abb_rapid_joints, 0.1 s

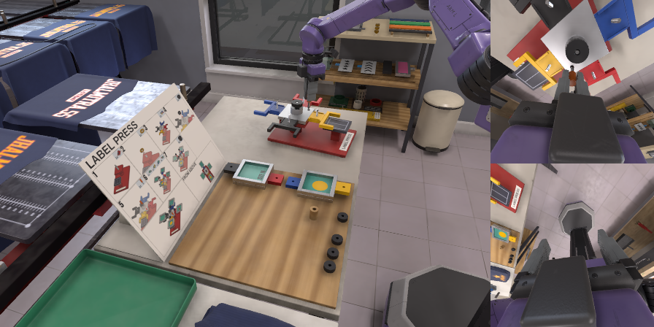R joints 128 20 89 101 89 115 -136, 358 11 389, 0 0 -100, 0 -100 0, 94. L joints 120 -12 -37 79 63 -68 68, 573 374 142, 0 0 -100, 100 -3 0, 15. Torso joints 767. Base. Camera -416 963 693, 76 -27 -59, -35 -93 -4
T_ROB_R: MoveAbsJ [128.0,19.7,88.7,101.4,89.3,115.2,-135.5], vmax, fine, tool0;
T_ROB_R: g_MoveTo 94.0;
T_ROB_L: MoveAbsJ [120.5,-12.0,-36.7,79.1,63.3,-68.4,68.1], vmax, fine, tool0;
T_ROB_L: g_MoveTo 14.6;
Set_torso [767.5];
Set_base [0.0,0.0,0.0];

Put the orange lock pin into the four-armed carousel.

T_ROB_L: MoveAbsJ [120.1,-12.0,-36.5,79.3,63.3,-67.7,67.8], vmax, fine, tool0;
T_ROB_L: g_MoveTo 0.0;
Set_base [-0.2,0.0,0.0];
